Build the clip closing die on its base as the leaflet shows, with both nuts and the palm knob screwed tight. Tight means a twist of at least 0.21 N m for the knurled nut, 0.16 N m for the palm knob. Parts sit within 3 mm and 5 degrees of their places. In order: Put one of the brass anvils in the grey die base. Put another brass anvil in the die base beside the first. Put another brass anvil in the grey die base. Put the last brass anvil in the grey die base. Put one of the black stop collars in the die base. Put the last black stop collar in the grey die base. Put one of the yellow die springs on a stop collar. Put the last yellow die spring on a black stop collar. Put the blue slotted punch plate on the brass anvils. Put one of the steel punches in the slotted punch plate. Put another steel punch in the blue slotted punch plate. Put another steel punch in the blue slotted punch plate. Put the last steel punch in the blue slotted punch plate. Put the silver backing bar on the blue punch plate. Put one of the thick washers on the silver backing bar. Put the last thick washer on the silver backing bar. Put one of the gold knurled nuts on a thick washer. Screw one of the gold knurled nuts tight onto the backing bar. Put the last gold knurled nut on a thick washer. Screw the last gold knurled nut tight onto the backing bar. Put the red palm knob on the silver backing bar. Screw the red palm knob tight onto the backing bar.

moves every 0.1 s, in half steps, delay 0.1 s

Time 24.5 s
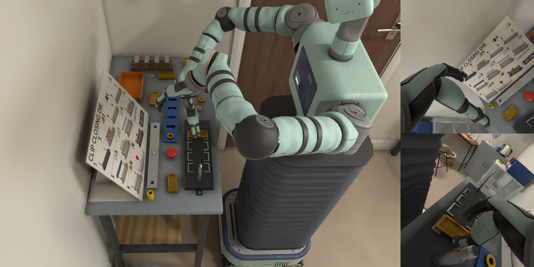C552 R511783474519598502505501400043t512511604i520567605m505567605e533700546 L491701431500600500600500505080t513510603i518411604m503410605e536644362

R529496484 B514491500
R529496484e495492497 B513491500
R531496484e495492495 B513492500
R531496484e497496497 B513492500
R529498484e497498495 B513492500
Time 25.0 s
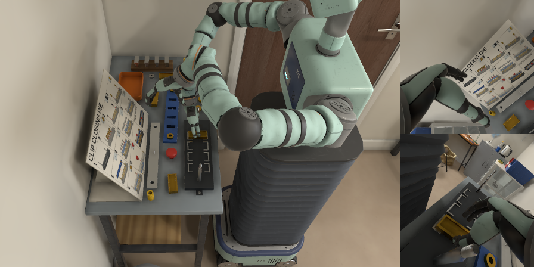C552 R511783474519598502505501400043t512511604i520567605m505567605e525698550 L483701436500600500600500505080t513510603i518411604m503410605e528644366

R525498485 B512493500
R524496488 B511493500
R522496488 B510493500
R522498488 B509494500
R520498491 B507496500
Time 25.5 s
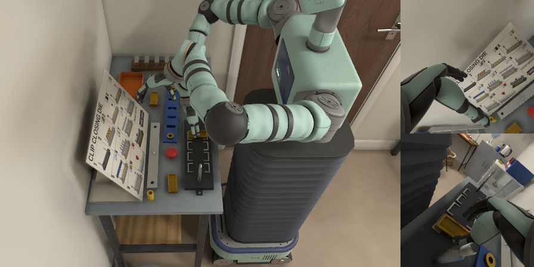C552 R510783475519598502505501400043t512511604i520567605m505567605e518697553 L477701439500600500600500505080t513510603i518411604m503410605e522644369

R516496492 B506496500
R514496490 B505496500
R511496493 B504498500
R507496496 B503499500
hold
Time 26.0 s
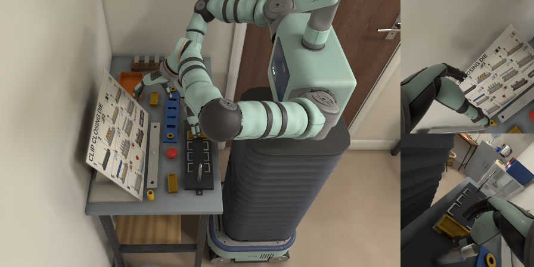C552 R510783474519598502505501400043t512511604i520567605m505567605e514697553 L474701441500600500600500505080t513510603i518411604m503410605e519644371

hold
hold
hold
hold
hold
